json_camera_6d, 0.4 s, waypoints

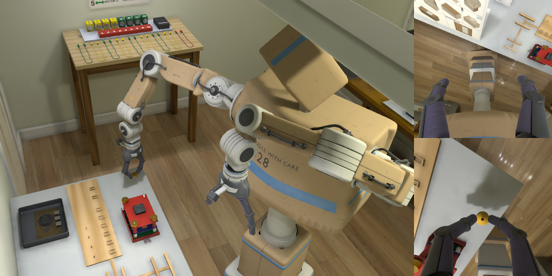R -295 143 1735, -5 78 62, 64 -45 62, 19, tips 0 -19 146, 0 16 146. L 62 203 1132, -5 78 62, -74 -45 50, 126, tips 0 75 146, 0 -74 147. Base. Camera 2095, 5 -78 -62
{"right": {"position": [-0.295, 0.143, 1.735], "rotation": [-0.767, -0.430, 0.475, 0.639, -0.453, 0.622], "gripper": 0.019, "thumb": [0.000, -0.019, 0.146], "index": [0.000, 0.016, 0.146]}, "left": {"position": [0.062, 0.203, 1.132], "rotation": [-0.671, 0.438, -0.598, -0.740, -0.447, 0.503], "gripper": 0.126, "thumb": [0.000, 0.075, 0.146], "index": [0.000, -0.074, 0.147]}, "base": [0.000, 0.000, 0.000]}

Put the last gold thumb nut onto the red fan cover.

{"right": {"position": [-0.263, 0.156, 1.647], "rotation": [-0.999, -0.029, -0.031, -0.006, -0.620, 0.785], "gripper": 0.004, "thumb": [0.000, -0.008, 0.142], "index": [0.000, 0.000, 0.140]}, "left": {"position": [0.062, 0.203, 1.132], "rotation": [-0.671, 0.437, -0.599, -0.740, -0.448, 0.502], "gripper": 0.126, "thumb": [0.000, 0.075, 0.146], "index": [0.000, -0.074, 0.147]}, "base": [0.000, 0.000, 0.000]}
